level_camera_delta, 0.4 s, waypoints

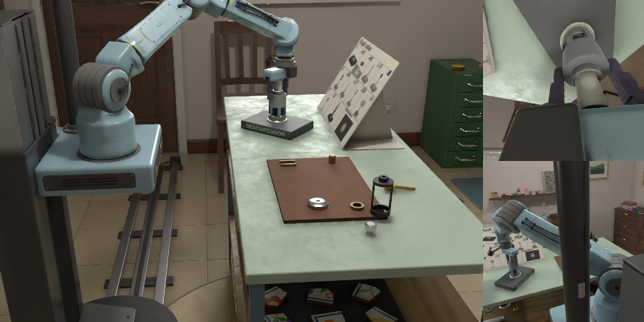R 134 492 1745, -2 100 1, -75 0 -67, 57. Base. Camera 612, 0 39 92, 100 1 0

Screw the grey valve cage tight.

R508502480498580500492 B500501500
